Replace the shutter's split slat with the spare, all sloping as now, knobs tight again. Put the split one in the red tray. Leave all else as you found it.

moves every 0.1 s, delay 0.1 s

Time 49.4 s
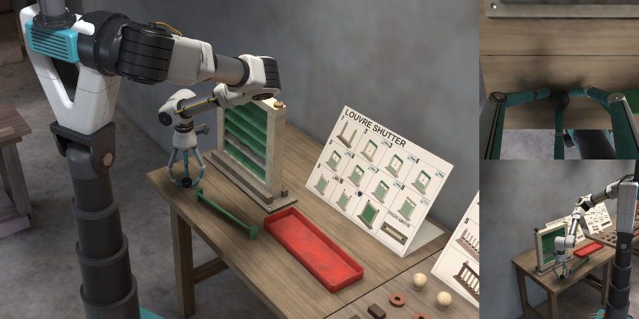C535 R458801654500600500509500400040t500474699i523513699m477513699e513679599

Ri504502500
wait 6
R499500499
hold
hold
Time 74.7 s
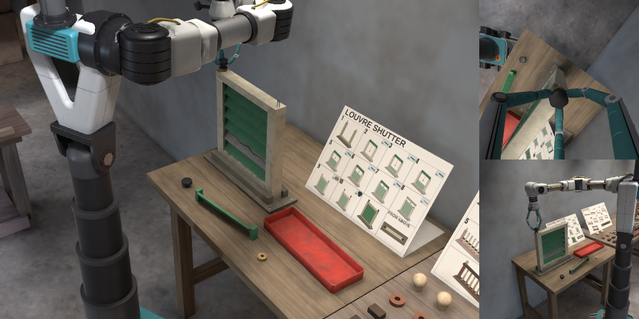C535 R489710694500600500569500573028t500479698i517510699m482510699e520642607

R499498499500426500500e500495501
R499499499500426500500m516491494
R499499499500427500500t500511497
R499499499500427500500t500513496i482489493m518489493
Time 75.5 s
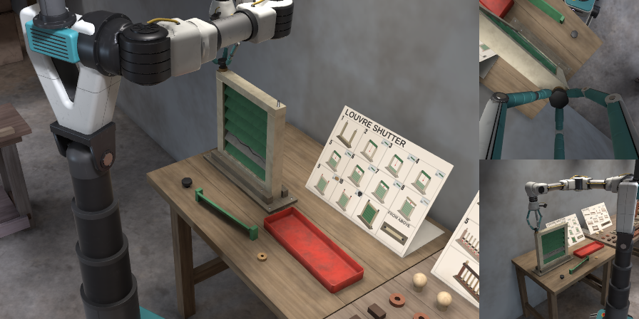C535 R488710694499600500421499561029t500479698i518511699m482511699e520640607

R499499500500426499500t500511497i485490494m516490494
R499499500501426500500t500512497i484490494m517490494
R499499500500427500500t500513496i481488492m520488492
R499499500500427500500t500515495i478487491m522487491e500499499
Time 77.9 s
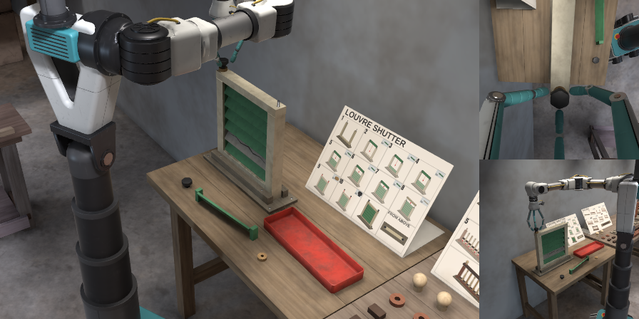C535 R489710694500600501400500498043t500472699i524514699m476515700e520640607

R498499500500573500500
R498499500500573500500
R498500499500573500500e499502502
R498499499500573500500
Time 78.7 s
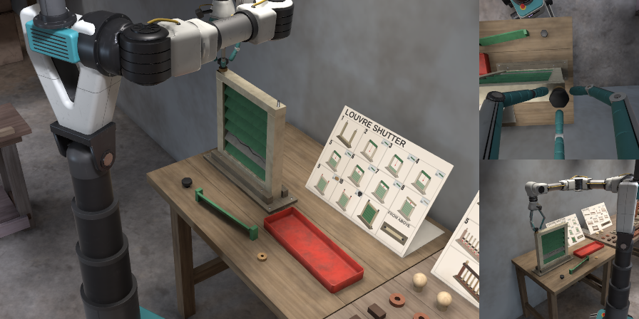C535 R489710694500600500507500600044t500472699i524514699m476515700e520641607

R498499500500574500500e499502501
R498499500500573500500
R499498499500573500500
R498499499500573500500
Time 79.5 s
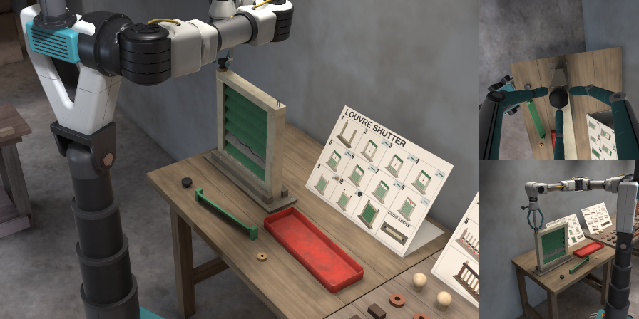C535 R489710694500600500599500483042t500472699i524514699m476514700e520643607

R499499499500539500500t500504500i496498500m503498500
Rt500504500m499500500
Rt500501500i499500500m501499500
Rt500505498i493496498m508495497
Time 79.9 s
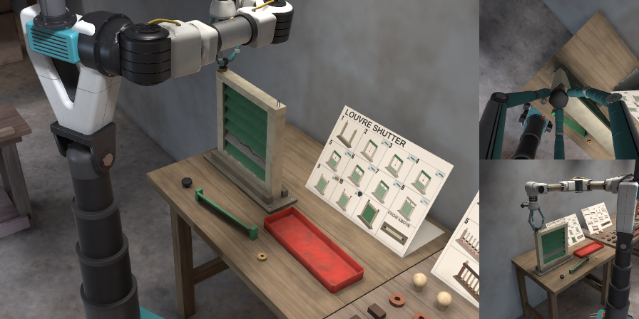C535 R489710694499600500576501435032t500477699i519511699m480512699e520644607

Rt500508498i490494497m512493497
R498499500500496499500t500509497i488493496m513492496
R498499500500477499500t500511497i486492495m514492495
R498499500500455500500t500512496i485492494m516491494e500496500
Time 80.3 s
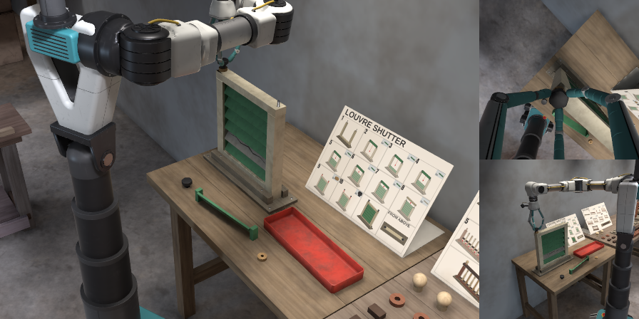C535 R489710694500600500577500436029t500479699i518510699m482510699e520644607

R499499499500437500500i485491494
R499498499500430500500t500512496i485490494m517491494
R499498499500428500500m518491494e501495499
R498498499500427500500t500513496i484490494
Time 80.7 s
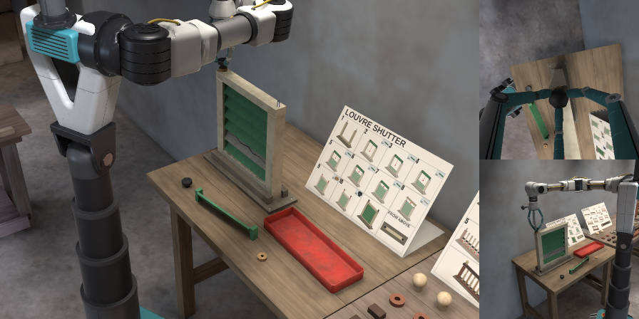C535 R489710694500600500600500498029t500479698i517510698m482510699e520643607

R499498499500427500500i483490494
R499499499500427500500t500514496m518490493
R499499499500427500500i482489493m519490493e500498500
R499499499500427500500
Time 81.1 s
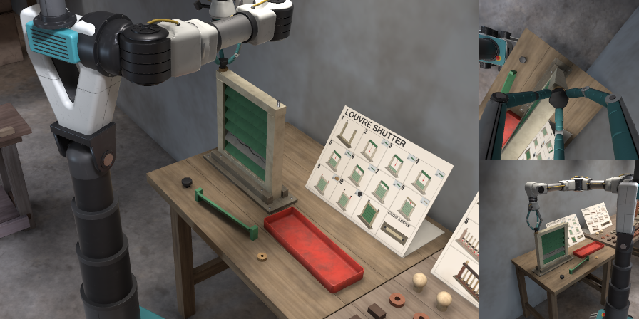C535 R489710694500600500569500573028t500479698i518510699m482510699e520642607

R499499499500427500500t500515496i481488493m520489493
R499499499500427500500t500517495i479487492m522488492e500498500
R499499499500426500500
R499499500500426500500i478487491
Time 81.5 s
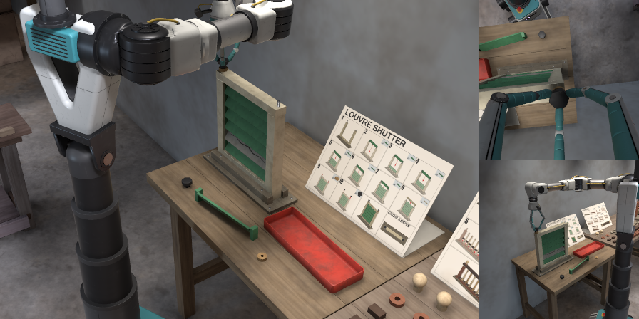C535 R489710694500600500493500600028t500479698i518510699m483511699e520641607

R499499500500427500500m521487492e500495500
R499499500500427500500
R499499500500427500500
R499499500500427500500
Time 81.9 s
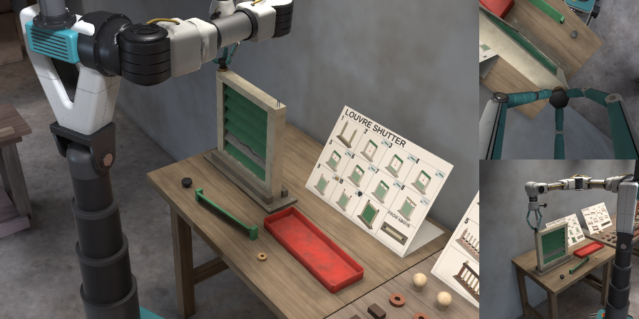C535 R489710694500600500421500561028t500480698i518510699m482511699e520640607

R499499500500427500500e500498499
R499499500501427500500
R499499500501426500500
R499499500501426500500
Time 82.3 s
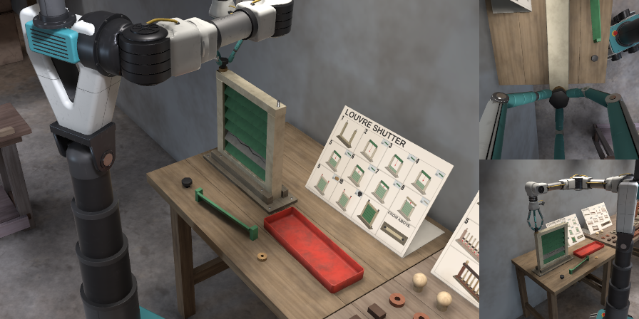C535 R489710694499600500401499483028t500480698i518510699m482511699e520639607

R499499500500427499500e499497501
R499499500500427499500
R498499500500427499500i479485491m523487491
R498499500500427500500
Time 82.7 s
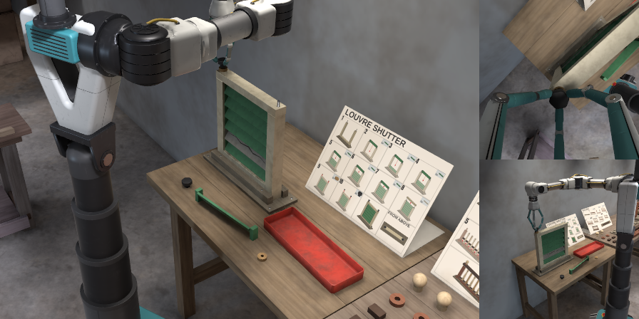C535 R489710694500600500446500416028t500480698i517511699m482511699e520639607

R499499500500427500500e500500499
R499499499501430500500t500512497i484489494m517490494
R499499499501450500500t500504499i494496498m506497498
R499498499500476500500t500499500i501500500m499500500
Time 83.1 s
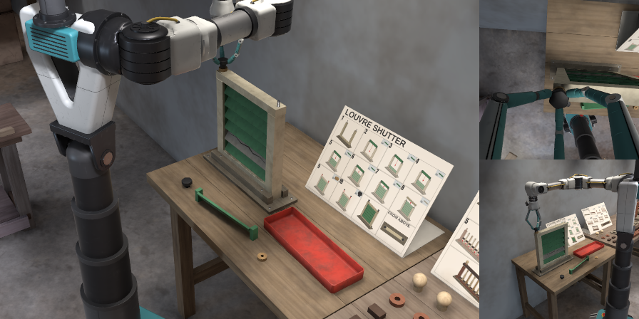C535 R489710694500600500524500403028t500479698i517510699m482511699e520639607

R499498500500512500500t500499500i501501500m499501500
R498498500500542500500t500499500i502501500m499502500e499500502
R498499500500562500500t500498500i502501500m499501500
R498499499500570500500t500497500i503502500m497501500e500498501
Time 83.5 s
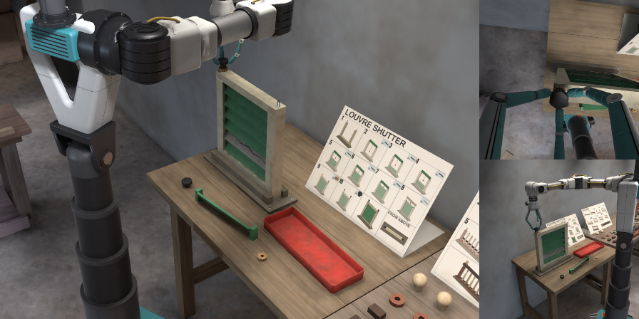C535 R489710694500600500510500400034t500477699i520512699m480513699e520639607

R498499499500572500500
R498499499500573500500t500498500i503502500m498501500
R498498499500573500500t500498500m498501500
R498499500499573500500e498501502
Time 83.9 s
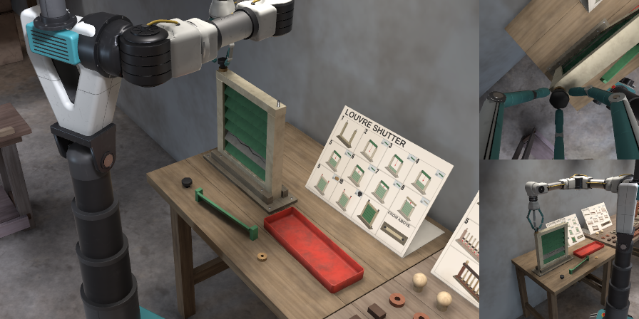C535 R489710694500600501434500425040t500474699i523514699m477514699e520639606

R498499500499573500500i501500500
R498499500499573500500t500499501
R498499499500573500500
R499499499500573500500e500502500
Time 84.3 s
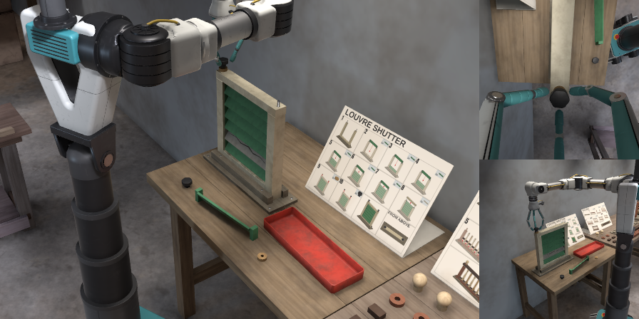C535 R489710694500600500400500498043t500472699i524514699m476514699e520639607

R499499499500573500500
R499499500500573500500i501500501
R498499500500573500500e499503501
R498499500500573500500
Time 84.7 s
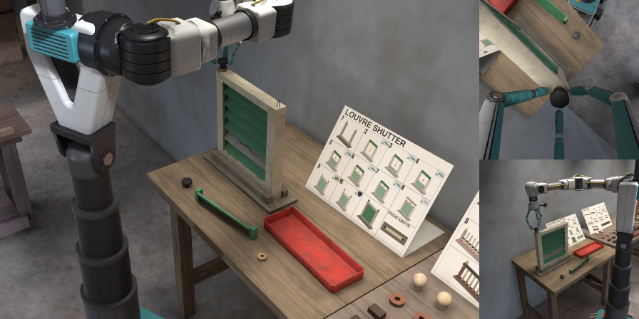C535 R489710694500600500431500573044t500472700i525514699m476514699e520640607

R498498499500573500500e500501500
R498499499500573500500
R498499499500574500500
R499499499500574500500e499503502
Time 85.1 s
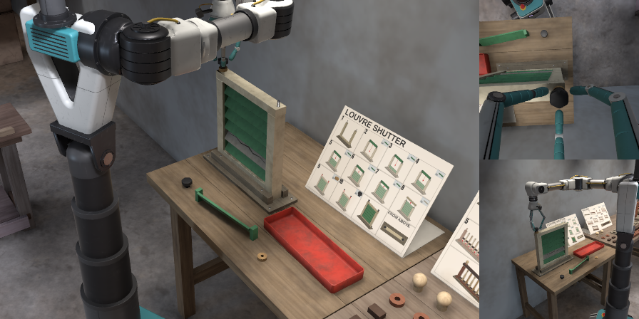C535 R489710694500600500507500600044t500472700i525514700m476514699e520640607

R498499499500573500500
R499499500500573500500e500499500
R498499500500573500500
R499499500500573500500
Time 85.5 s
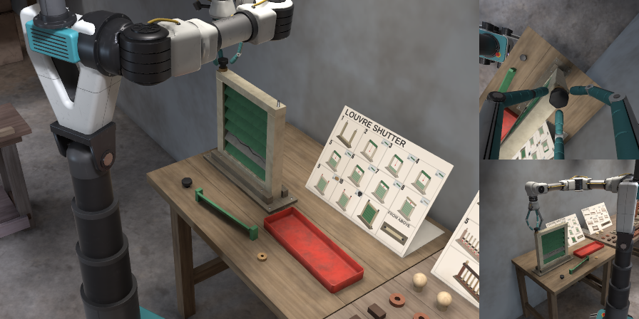C535 R489710694500600500579500561044t500472700i525514700m476514699e520641607

R498499499500573500500
R498499499500573500500t500503500i497499500m502499501e500505499
R498498499500573500500t500505500i495497500m504498501
R499498500500569500500t500505500i495497500m504498500
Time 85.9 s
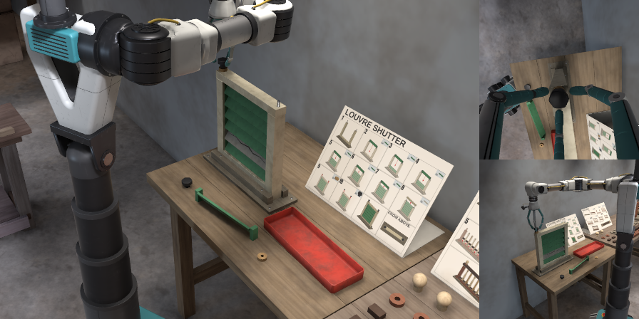C535 R489710694500600500599500483041t500474700i524513700m476514700e520642607

R499499500500550500500t500505500i495497500m505497500e500500500
R499499500500528500500t500503499i496498499m504497499
R498499499t500509497i489494496m512493496
Rt500516494i480489492m520488492
